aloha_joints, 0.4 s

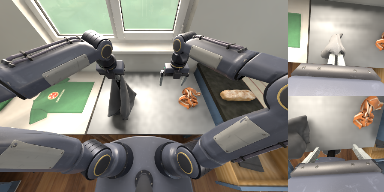R joints -17 14 5 93 -20 81 26, 418 -156 701, 0 0 -100, 0 -100 0, 110. L joints -24 3 5 101 -29 69 34, 419 143 744, 34 -1 -94, -1 -100 0, 6. Torso joints 554. Base. Head 0 55. Camera 44 0 1110, 57 0 -82, 0 -100 0
[-0.414, 0.057, 0.095, 1.771, -0.504, 1.198, 0.599, 0.06, -0.295, 0.248, 0.080, 1.625, -0.349, 1.413, 0.454, 1.00, 0.554, 0.000, 0.000, 0.000, -0.001, 0.961]

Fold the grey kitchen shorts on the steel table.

[-0.493, 0.104, 0.157, 1.556, -0.584, 1.307, 0.660, 0.07, -0.295, 0.248, 0.080, 1.625, -0.349, 1.413, 0.454, 1.00, 0.554, 0.000, 0.000, 0.000, -0.003, 0.961]
